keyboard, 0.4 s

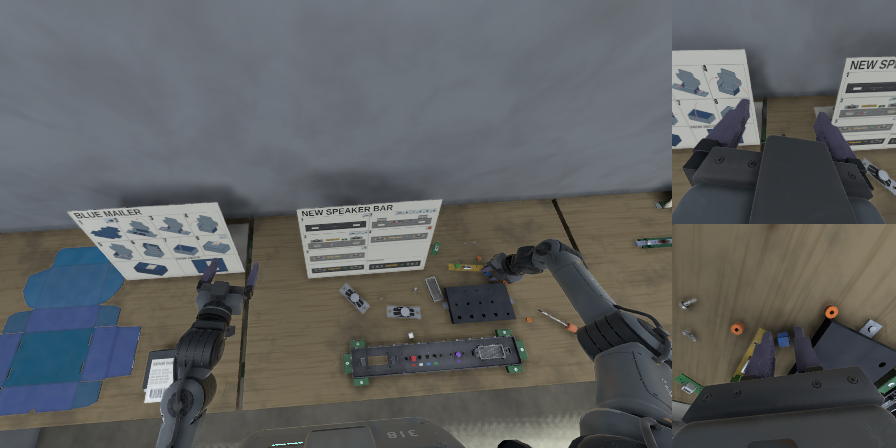R 584 924 172, 0 100 0, 63 0 -77, 29. L -266 633 135, 0 46 89, 99 15 -8, 94. Base. Head -4 68. Camera 945, 0 93 38, 100 0 0

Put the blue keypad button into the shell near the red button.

R> x18
